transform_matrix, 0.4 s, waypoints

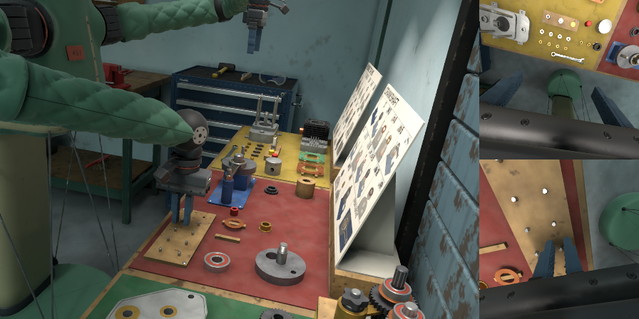R 606 -360 22, 0 -1 -100, -100 2 0, 16. L 635 224 362, 0 0 -100, 0 -100 0, 110. Base. Camera 848 -1135 475, -15 93 -35, 97 20 11
right matrix: -0.020 -1.000 -0.004 0.606 -1.000 0.020 -0.006 -0.360 0.006 0.003 -1.000 0.022; gripper: 0.016
left matrix: 1.000 0.001 -0.002 0.635 0.001 -1.000 0.003 0.224 -0.002 -0.003 -1.000 0.362; gripper: 0.110
base: 0.000 0.000 0.000

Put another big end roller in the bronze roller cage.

right matrix: -0.020 -1.000 -0.003 0.606 -1.000 0.020 -0.005 -0.358 0.005 0.003 -1.000 0.022; gripper: 0.000
